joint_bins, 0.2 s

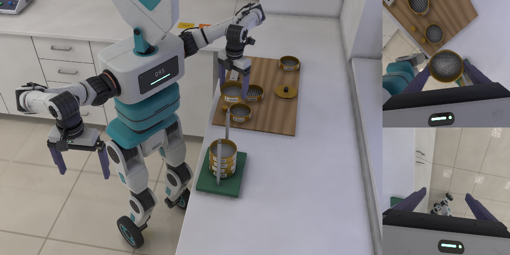R joints 158 59 -136 71 -67 115 -124, 398 -501 353, 0 0 -100, -79 -62 0, 128. L joints 124 49 -93 114 120 -102 -21, 361 204 259, 1 1 -100, 100 4 1, 104. Torso joints 392. Base. Camera 1216 -794 1265, -55 49 -68, 68 73 -3

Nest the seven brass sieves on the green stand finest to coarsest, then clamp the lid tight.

128 128 128 129 128 128 128 255 137 95 133 115 143 132 149 185 129 128 128 128
